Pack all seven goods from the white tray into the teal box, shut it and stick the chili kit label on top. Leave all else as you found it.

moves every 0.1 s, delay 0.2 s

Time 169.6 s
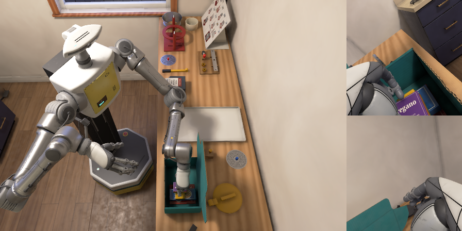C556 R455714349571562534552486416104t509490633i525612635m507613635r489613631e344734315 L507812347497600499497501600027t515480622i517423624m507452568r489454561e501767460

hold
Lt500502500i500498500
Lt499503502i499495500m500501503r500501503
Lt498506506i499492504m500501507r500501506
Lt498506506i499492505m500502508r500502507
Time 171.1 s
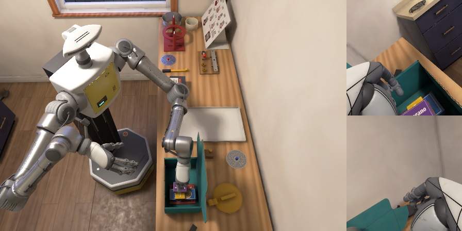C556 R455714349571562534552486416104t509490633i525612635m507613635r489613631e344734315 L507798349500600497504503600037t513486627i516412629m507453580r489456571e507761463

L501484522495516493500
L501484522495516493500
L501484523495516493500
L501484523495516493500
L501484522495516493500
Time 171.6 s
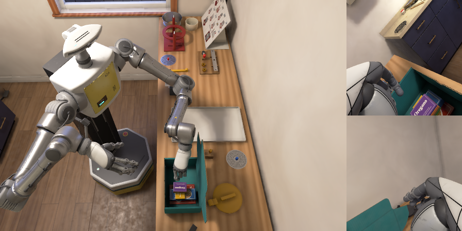C556 R455714349571562534552486416104t509490633i525612635m507613635r489613631e344734316 L509789360512598485533510594037t513486627i516412629m507453580r489456571e514759476

L501485522495516494500
L501487520495514494500
L501489516496511495500
L501493511498507497500
hold
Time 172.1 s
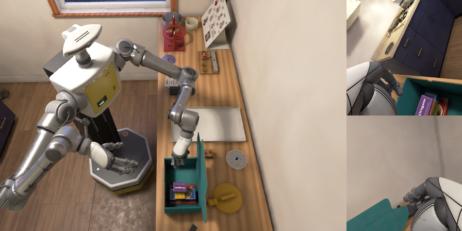C556 R455714349571562534552486416104t509490633i525612635m507613635r489613631e344734316 L510781370518594472559513580037t513486627i516412629m507453580r489456571e519755488

L500499502500501500500
hold
hold
hold
R500499505501499500500
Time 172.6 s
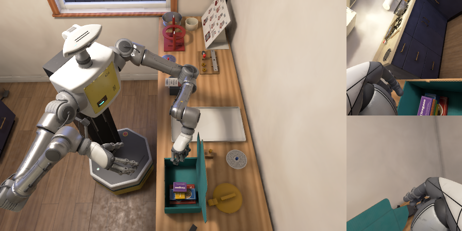C556 R455714349571562534552486416104t509490633i525612635m507613635r489613631e344734316 L510779372519593469564512575037t513486627i516412629m507453580r489456571e520754491

R500500510503497500500e501499500
R500502515505495501500
R499502521508493501500e500499500
R499501527511490501500e499499500
R498500532514488501500e500500500
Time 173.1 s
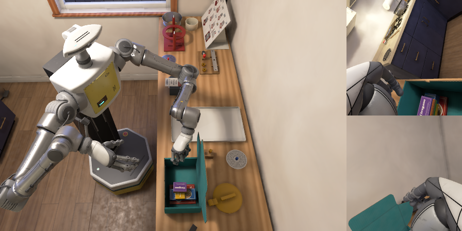C556 R455715354568560541557491418104t509490633i525612635m507613635r489613631e344734315 L510779372519593469564512576037t513486627i516412629m507453580r489456571e520754491

R496498535518487502500e502501500
R495494538522487502500e501499500
R494490539525487502500e499498500
R492484538529487503500e500499500
R492477534533488503500e501501500
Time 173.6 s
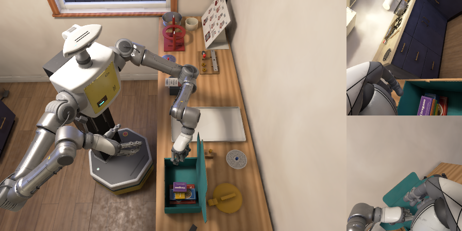C556 R453714372555543572573517434104t509490633i525612635m507613635r489613631e343733315 L510779372519593469564512576037t513486627i516412629m507453580r489456571e520754491

R494471528536489504500e501502499
R497465518540492505500e501500500
R502460507543495506500e500500500
R508459494546498507500e500501500
R515460479549502509500e501501500
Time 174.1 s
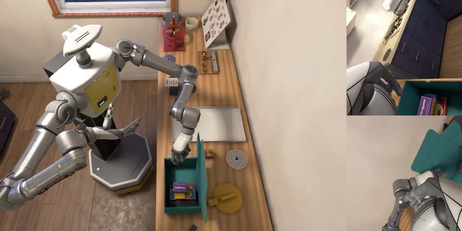C556 R450697387538492592579555472104t509490633i525612635m507613635r489613631e343730316 L510779372519593469564512576037t513486627i516412629m507453580r489456571e520754491

R522463465552505513500e503500499
R527468453554507515500e504501499
R530475443558508518500e504502499
R530482439561508520500e507502498
R529491440564507522500
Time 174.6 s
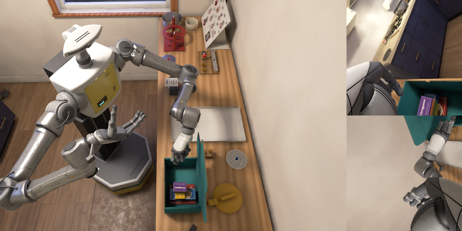C556 R462675368553431550565570529104t509490633i525612635m507613635r489613631e342729316 L510779372519593469564512576037t513486627i516412629m507453580r489456571e520754491

R527498445566504523500
R525504453566502522500
R522510464561502522500e521504495
R520518474555502522500e521502496
R518526485547502524500e521498496
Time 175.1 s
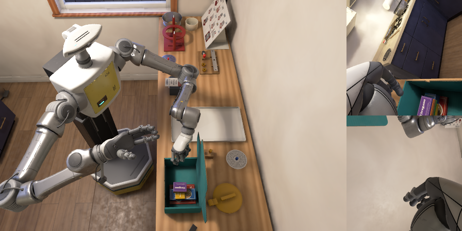C556 R478674335581452466548520585104t509490633i525612635m507613635r489613631e348729314 L510779372519593469564512576037t513486627i516412629m507453580r489456571e520754491

R515529494537503525500e521495496
R510536503527503527500e522494496
R505536509518501529500e520491497
R498537515510498530500e519488497
R490537520503495530500e518488498
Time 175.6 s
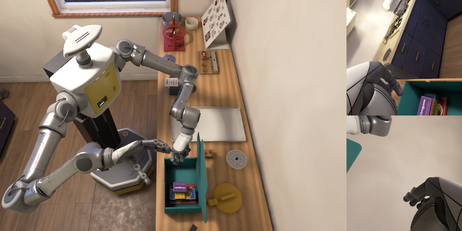C556 R486693328584523450554482582104t509490633i525612635m507613635r489613631e358728312 L510779372519593469564512576037t513486627i516412629m507453580r489456571e520754491

R483537523497492530500e517490498 Le500501499
R478530523493488528500e516488499 Le500498497
R474527521491486526500e515490499 L499500502e500501498
R473520519491485523500e514489500
R473516516491485521500e514490500
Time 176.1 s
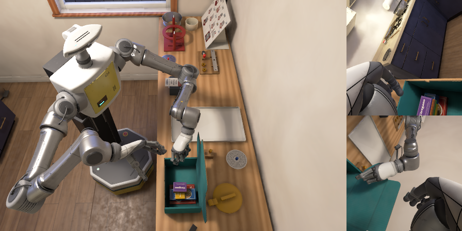C556 R478714339567562459544512589104t509490633i525612635m506613635r489613631e365722311 L510779372519593469564512576037t513486627i516412629m507453580r489456571e520754491

R475512513491485518500e513492500
R478509511492486515500e512493500
R480507509494488512500e510497500
R484503506496490509500
R489502505497493507500
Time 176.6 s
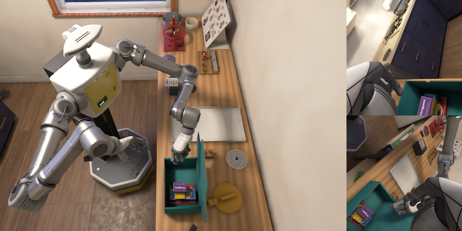C556 R464723346554576463511537592104t509490633i525612635m506613635r489613631e369717311 L510779372519593469564512576037t513486627i516412629m507453580r489456571e520754491

R493501503498496504500
R497500503499498502500
R499499502
hold
hold
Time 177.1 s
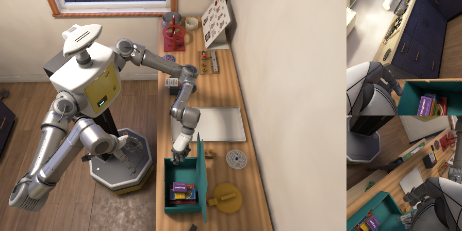C556 R460724347551579465498541591104t509490633i525612635m506613635r489613631e370716311 L510779372519593469564512576037t513486627i516412629m507453580r489456571e520754491

hold
hold
hold
R499498503
hold
R499498503
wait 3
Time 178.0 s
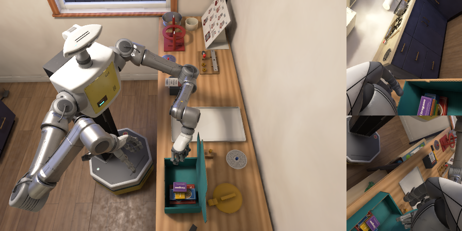C556 R460724348551579465499541591104t509490633i525612635m506613635r489613631e371716311 L510779372519593469564512576037t513486627i516412629m507453580r489456571e520754491

B499495503
B499488509
B498479516
B497472522
B496464527
B496457532
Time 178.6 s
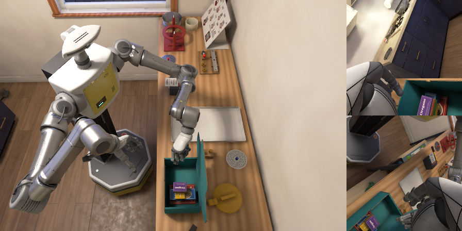C556 R460723347552579466496541591104t509490633i525612635m506613635r489613631e372716307 L510779373520593469562513577037t513486627i516412629m507453580r489456571e517754490

B496451537
B495446541
B495442545
B495438548
B495435549
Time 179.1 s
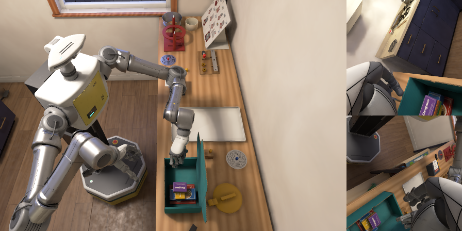C556 R462723337556579473485541590104t509490633i525612635m506613635r489613631e379716287 L508779369523593472552513584037t513486627i516412629m507453580r489456571e500754487

B495434550
B495434550
B495435550
B495436549
B495440546
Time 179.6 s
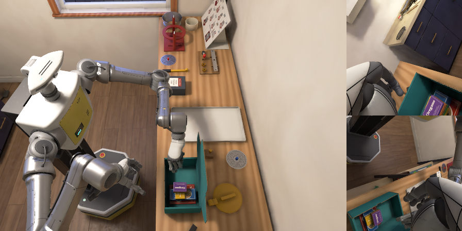C556 R466724324560579484469541586104t509490633i525612635m506613635r489613631e394716261 L506779364528593477536512592037t513486627i516412629m507453580r489456571e477754479

B495443543
B496448540
B496454536
B496460531
B497467525
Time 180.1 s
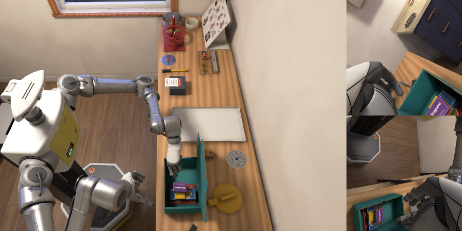C556 R473724313561579494455541579104t509490633i525612635m506613635r489613631e413716239 L505779359532593482520512597037t513486627i516412629m507453580r489456571e457754468

B498474519
B498482513
B499491508
hold
hold
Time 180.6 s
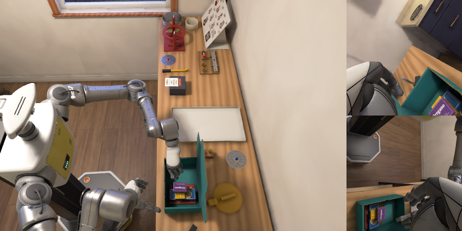C556 R477724308562579500448541575104t509490633i525612635m506613635r489613631e424716229 L505779357533593485511512599037t513486627i516412629m507453580r489456571e447754461

hold
hold
hold
hold
hold
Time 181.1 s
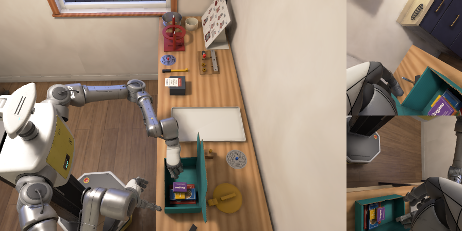C556 R477723309562579500448541575104t509490633i525612635m506613635r489613631e424716228 L505779358533593485511513599037t513486627i516412629m507453580r489456571e447754461

hold
hold
Lt499502502i501497502m500500504r500501501
Lt498509506i503488506m499497522r500502514
Lt497517507i505481507m498474546r499492540
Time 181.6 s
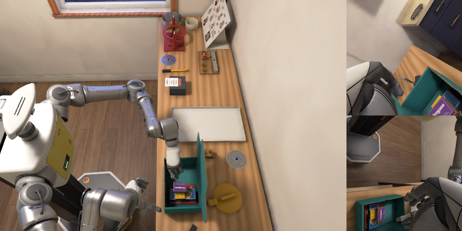C556 R477724308562579500448541575104t509490633i525612635m506613635r489613631e424716228 L505779357533593485511512599037t513486627i516412629m507453580r489456571e447754461

Lt496519504i507481504m499449548r498452557
Li506491501m501440531r498433544
Lt499507499i504496499r501443518
Lm501480500r502476501
Lr501489498
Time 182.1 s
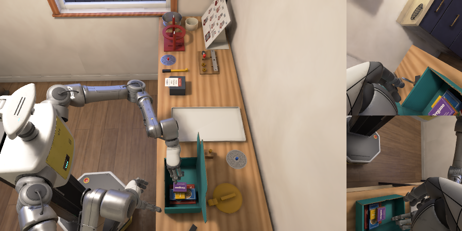C556 R477724308562579500448541575104t509490633i525612635m506613635r489613631e424716228 L505779357533593485511512599092t509507634i523390636m505407635r487417631e447754461

R500500501t500501500i500499500m500498500r500498500 L499498502t500498500i500503500m500501499r500499499
R507505502500500502500t501505501i500495501m500495500r500495500 L501492509502503500500t501495500i500507500m500507500r500504499
R516510503500500504500t501508501i500492501m500492500r500492500 L504485518504506500500t501492500i500509500m500510500r500510500
R527517504500500506500t502510500i500490500m500490500r500490500 L509476529506510501500t502490500i500509500m500511500r500511500
R535522504500500508500t502510500i500490500m500489500r500489500 L512470537508513501500t501494500m500506500r500506500
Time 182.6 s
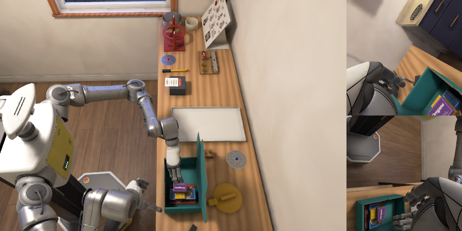C556 R478725308561579500447540575102t509492633i525610635m506611635r489611631e425717229 L505778358533593485512511599099t509507634i525392635m506391635r489392631e447752461

R539525504500500508500t500503500i500500499m500499500r500495500 L512466539508514501500t501494500i500506500m500505500r500504500
R539526505500500508500t501517501i500491501m500494500r500496500 L512466540509514502500t500496500i500502500m500501500
R539526505499500508500t500502500i500499500m500498500 L512466540510515502500t500491500i500504500m500503500
R539525504499500508500t500503500i500498500m500498500r500498500 L514469538510515501500t500499500i500501500m500500501
R540526505500500509500t500516498i499490499m500494499 L520482532510515501500m500502500
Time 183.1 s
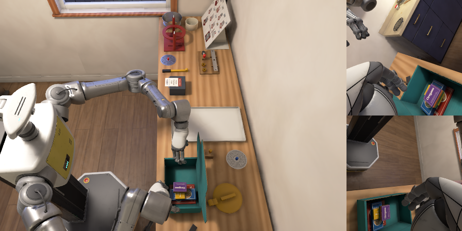C556 R497737310548588501441531575079t511505634i525599636m506600635r489599631e437725238 L511763377529595491534498594077t511496634i525403635m506402635r489402631e450736465

R540526505500500508500t500497499i500499499m500499500 L526495523509514501500t500502500m500501500
R540526504499500508500 L525505513508512501500t500501500
R538524504499500507500i501506500e525495537 L520509506506508501500
R529518504500500506500e518489530 L510507502504504500500
R519510502500500503500t500499500e514491524
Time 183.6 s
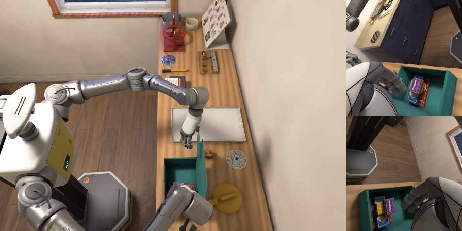C556 R518752312532595501436521574068t512510634i524594635m506595635r489597631e451730255 L523756391526597498558486580074t511494634i524404635m506404635r489403631e455723454

R508504502
hold
hold
hold
hold
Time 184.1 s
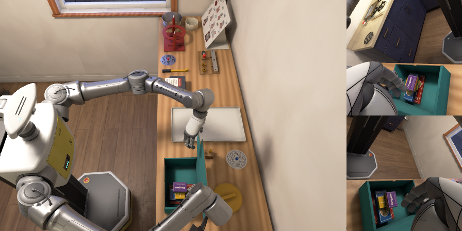C556 R528759313526597501435517574074t511506634i525596635m506596635r489597631e457727264 L526758392526597501561483578074t511494634i524404635m506404635r489403631e456722449

hold
hold
hold
hold
L498500500
hold
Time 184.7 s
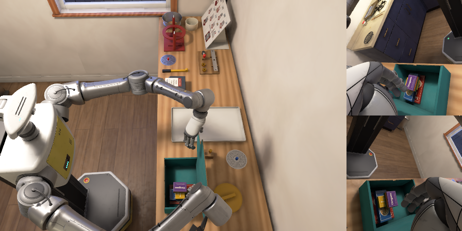C556 R528759312526596501435517574074t511506634i525596635m506596635r489597631e457727264 L526758392526597501561483578074t511494634i524404635m506404635r489403631e456722449

hold
R501510501 L501509501
R504522501 L503520502
R508533501 L506529502
R509535501500501500500 L508532501
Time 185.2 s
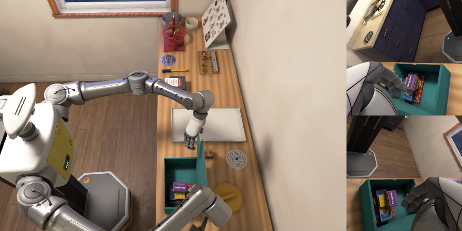C556 R529762313526596501435517574074t511506634i525596635m506596635r489597631e457727264 L526761391526597501561483578074t511494634i524404635m506404635r489403631e456723449

R505526503501504500500 L506528500499498500500
R501514502501507500500 L503519500499495499500
R498504504502509500500 L498508499498493499500e500505502
R496499504503510499500 L496500498498491499500
R495498503503510498500 L496498499497490499500
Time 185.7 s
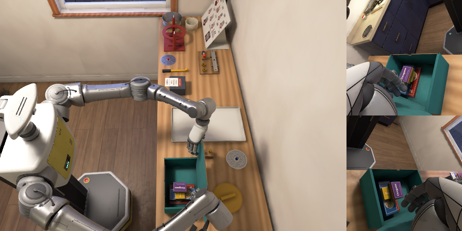C556 R532775313525597500440515579074t511506634i525596635m506596635r489597631e457735266 L530775391526597501557484581074t511494634i524404635m506404635r489403631e457731446

R495498502503510498500 L497499499497490499500
R494499502503510497500 L496499499497491498500
R494499501503510496500 L494499500497491497500
R493499502504510496500e490504485 L493499500497491496500
R493498502504510496500e490504486 L493499500497491496500
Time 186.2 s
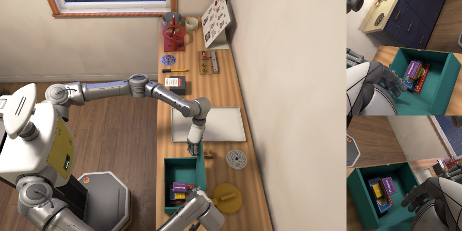C556 R531775314529596500457513589074t511506634i525596635m506596635r489597631e453738259 L529775390528596501541487590074t511494634i524404635m506404635r489403631e454733453

R493498502504510496500 L494499500496491496500r500501500
R494498502504510496500r499499500 L494499500496491496500
R494498503505510497500t500501501 L494498499496491496500r499502500
R494498503505510497500r498498500 L494499499496491497500
R494498503505510496500 L495498498496491497500t500499501
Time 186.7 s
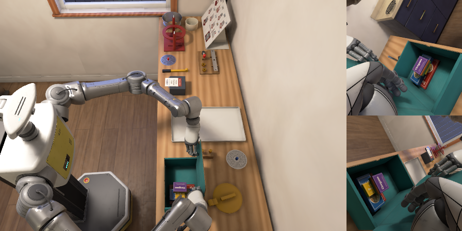C556 R528775315536593500475509596075t511505634i525596635m506596635r490598631e446741250 L527775389534594501525490596075t511495634i524404635m506404635r490402631e450738463

R495498503505510495500 L495498499496491496500r498502500
R495499503505510495500t500504500i500497500m500499500r499497500 L495499498496491496500t500498501
R495499503505510496500t500511500i499493500m500497500r499494500 L495499498496491496500
R495498503505510496500t501518499i499490500m500494499 L495499499496491496500i500502500m500501500r499503500
R495498504505510496500t500513500i499494500m500496500 L495499499495490495500t500493500i500505500m500502500r499506500
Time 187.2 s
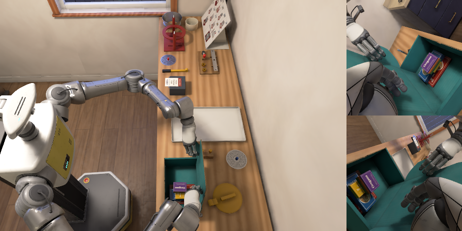C556 R526774316542591501493502600073t511506634i525595635m506596635r490596631e439745244 L525774388540592501509495599075t511496634i524404635m506404635r489404631e446742469

R496498505505510496500t500509499i500494500m500494500r499496500 L495499498495490495500t500489500i500507500m500504500
R495498506505510497500t500504499i500495499m500494500r500494500 L496498498495491496500t500490500m500503500r499504500
R495499506505509496500t500502500i500496500m500494500r500491500 L496499498495491497500t500492500i500504500m500504500r499504500
R494499506505508495500m500495500r500490500 L496498497495491497500t500496499i500503500m500504500r499506500
R491501507503505493500t499493500i501506500m500503500r500503500 L496498496495491496500t500498499r499506500
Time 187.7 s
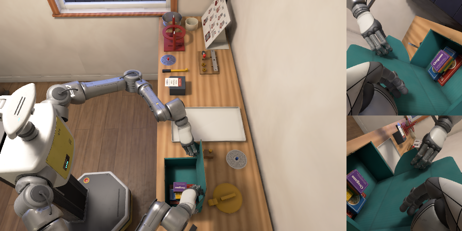C556 R524773318548588501510493599050t513519634i524583635m506587635r489588631e434749240 L523773387546589501492503600063t512488635i524411635m506407635r489409631e443747473

R488504508501501491500t498489500i501510500m500508500r500510500 L496498496496492496500t499501500i501500500
R488504507499498490500t498485499i501512500m500512500r500514500 L492500493498495499500t499502500i500499500
R489503506499498491500t498488499i500508500 L489501490499499501500m500499500
R493502504 L491501492t500501500i500499500
R497501502500500498500 L495500496i500499500
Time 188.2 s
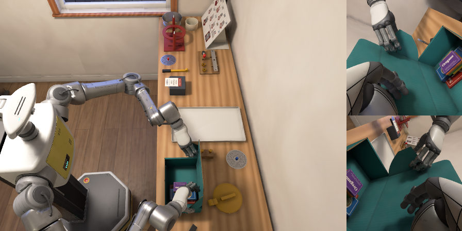C556 R520774321560580501513489598074t511504633i525594635m506594635r489594631e428756237 L520773384549587501481509598062t512489634i525413635m506411635r489415631e440753474

Rt500501500
Rt500502501 Lt500501500i500495500m500496500r500491500
Rt500504501 Lt500503500i500492500m500494500r500488500
Rt501505501
Rt501506501 Lt500502500r500494500
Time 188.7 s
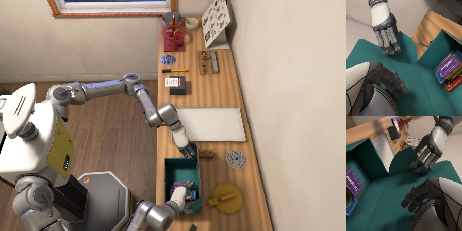C556 R519774322563578502512488599081t510499633i525596635m506596635r489596631e426758237 L519774382548588501481509598068t512493634i525409635m506408635r488411631e440754473

Rt501507501
Lr500497500
Rt501506500 Lt500499500
Rt501506500 Lr500497500
Lt500498500
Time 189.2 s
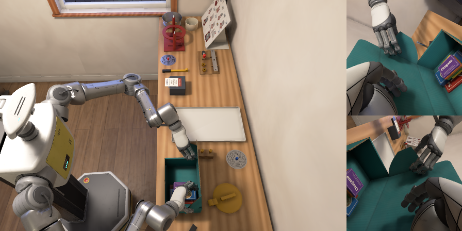C556 R519774322563578502512488599076t511504634i525596635m506596635r489596631e426758237 L519774382548588501481509598076t511496634i525404635m506404635r489404631e440754473

hold
hold
R496500502500500498500t500501500i500496500m500497500r500497500 L498500501i500504500m500503500r499503500
R494501502500500496500i500494500m500495500r500495500 L496501500t500499500i500505500m500505500r499505500
R493502502500500495500t500500501m500495500r500495500 L495501499500500499500i500505500m500505500
R494502502500500495500t500500501i500494500m500495500r500495500 L495501499i500505500m500505500r500505500
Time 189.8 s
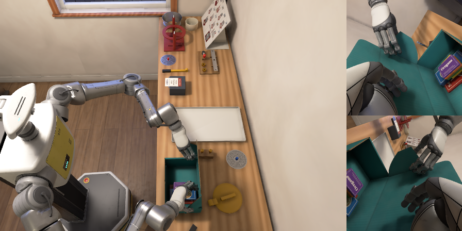C556 R519775322563577502512488599072t511507634i525595635m506596635r489596631e426758237 L519774382548588501481509598074t511495634i525405635m506405635r489402631e440754473

R494503502500500496500t500501500i500495500m500495500r500495500 L496501499500499498500i500505500m500505500r500505500
R494504502500500496500t500498499i500495500m500495500r500495500 L496501499i500505500m500505500r500505500
R493504503500500495500i500495500m500495500r500495500 L495501499501500499500i500505500m500505500r500505500
R493503503500500495500t500498500i500495500m500495500r500495500 L496501499501501499500i500505500m500505500r500505500
R494503502500500495500i500495500m500495500r500495500 L496501499500500498500i500505500m500505500r500505500
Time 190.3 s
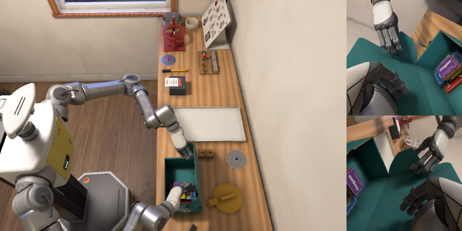C556 R517776322569572502511487599065t511505634i525586635m506588635r489587631e422763236 L517775381550587501481510598067t511497633i525413635m506413635r489410631e439756474

R494503501500500495500i500495500m500495500r500495500 L495500499i500505500m500505500r500505500
R493503502500500495500i500495500m500495500r500495500 L495501499500500499500i500505500m500505500r500505500
R493503502500500495500i500496500m500495500r500495500 L495501498500500499500i500505500m500505500r500505500
R494503502500500495500i500496500m500495500r500495500 L495501498500500499500i500505500m500505500r500505500
R494502502500500495500i500496500m500495500r500495500 L495501499500500498500i500505500m500505500r500505500
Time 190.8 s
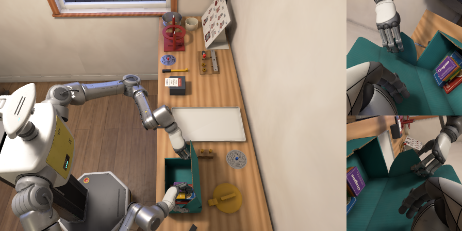C556 R514778323575566502509487599061t511502634i525578635m506580635r489580631e417768236 L515776381552585501482509598059t511496633i525421635m506421635r489418631e439757474

R494502502500501495500i500496500m500495500r500495500 L496501499i500505500m500505500r500505500
R494503502500501495500i500496500m500495500r500495500 L495501499500500499500i500505500m500505500r500504500
R494503502500500495500i500496500m500495500r500495500 L495501499500501499500i500505500m500505500r500504500
R493503502500500495500i500496500m500495500r500495500 L495501499i500505500m500505500r500504500
R493503502500500495500i500495500m500495500r500495500 L496501499500500499500i500505500m500505500r500504500
